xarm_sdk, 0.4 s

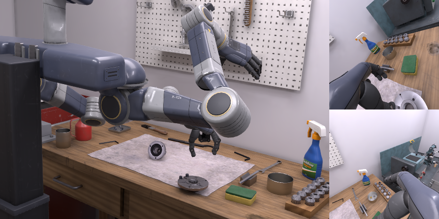R 425 -361 470, 57 28 -78, 50 -87 5, 96, tips 15 -12 123, 21 106 124, 4 106 125, -13 107 122, -28 104 102. L 509 -220 145, 9 -8 -99, -74 66 -12, 61, tips 15 -8 124, 24 -82 125, 6 -86 125, -10 -40 66, -22 -39 60. Base. Camera -739 -943 677, 78 57 -26, 60 -80 4
right.set_servo_cartesian([424.9, -360.7, 469.6, 176.1, -39.0, 32.2])
right.set_gripper_position(850)
right.move_thumb(14.9, -12.0, 123.1)
right.move_index(21.1, 105.6, 124.2)
right.move_middle(4.0, 106.3, 125.3)
right.move_ring(-12.5, 106.7, 121.6)
right.move_little(-28.1, 104.4, 102.2)
left.set_servo_cartesian([509.4, -219.7, 145.1, -173.4, 0.1, -131.9])
left.set_gripper_position(537)
left.move_thumb(15.2, -8.2, 124.4)
left.move_index(23.9, -82.0, 125.5)
left.move_middle(5.8, -85.5, 125.3)
left.move_ring(-9.8, -39.7, 66.4)
left.move_little(-21.6, -38.6, 59.6)
base.move(0.0, 0.0, 0.0)

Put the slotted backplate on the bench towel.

right.set_servo_cartesian([468.8, -361.7, 423.2, 162.7, -34.7, 53.5])
left.set_servo_cartesian([511.9, -221.9, 98.4, -186.6, 0.2, -134.3])
left.set_gripper_position(393)
left.move_thumb(15.7, -21.5, 123.4)
left.move_index(23.4, -75.5, 125.0)
left.move_middle(5.8, -76.1, 124.3)
left.move_ring(-9.8, -40.2, 65.4)
left.move_little(-21.1, -39.1, 58.6)
base.move(-0.2, 0.1, 0.0)
